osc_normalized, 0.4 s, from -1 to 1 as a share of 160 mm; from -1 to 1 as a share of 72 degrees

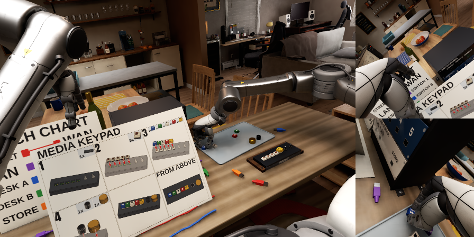R 672 56 21, 0 0 -100, 74 68 0, 3, tips 16 37 134, 17 64 135, 7 47 77, -11 43 68. L 534 453 333, 0 0 -100, -100 0 0, 104, tips 9 10 133, 25 -112 135, 7 -113 135, -11 -113 131. Base. Camera -8 359 516, 86 -26 -43, -34 -93 -13

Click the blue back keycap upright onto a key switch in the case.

[-0.005, 0.002, 0.071, 0.000, 0.000, 0.000, 1.00, -0.006, -0.011, 0.005, 0.000, 0.000, 0.000, 0.001, 0.002, -0.018, 0.000, 0.006, -0.012, 0.000, 0.000, 0.000, 0.000, 0.000, 0.000, -1.00, 0.000, 0.000, 0.000, 0.000, 0.000, 0.000, 0.000, 0.000, 0.000, 0.000, 0.000, 0.000, 0.000, 0.000, 0.000]
